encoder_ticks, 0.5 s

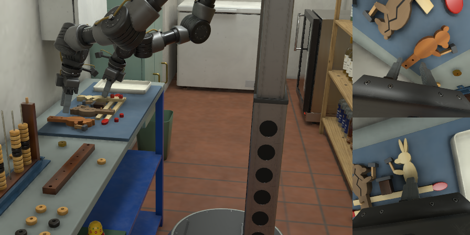R joints 16 -1 -39 72 11 -67 28, 526 -63 48, 38 1 -92, 2 -100 0, 0. L joints 41 16 -50 59 -55 -52 -57, 589 188 76, 24 0 -97, -50 86 -12, 47. Torso joints 945. Base. Camera -49 1615 606, 16 -92 -35, -98 -17 1
2227,2039,1603,2872,2172,1284,2366,0,2514,2232,1474,2718,1424,1459,1405,47,945,0,0,2048

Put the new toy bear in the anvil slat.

2231,2031,1613,2837,2161,1309,2367,0,2618,2198,1351,2544,1441,1599,1102,47,944,0,0,2048
